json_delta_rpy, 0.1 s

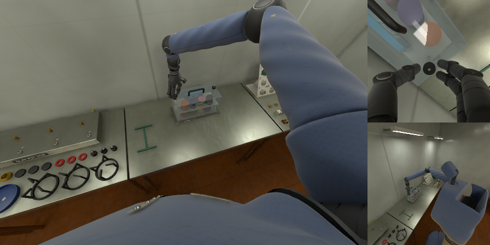R 881 24 215, 0 0 -100, -84 54 0, 36, tips 0 -30 177, 15 28 178, -15 29 178. Base. Head -2 54. Camera 133 -7 893, 58 -2 -81, -4 -100 0

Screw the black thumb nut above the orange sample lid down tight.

{"arm": {"rotation": {"roll": -0.2, "pitch": 0.2, "yaw": 11.4}, "grip": 0.23}}
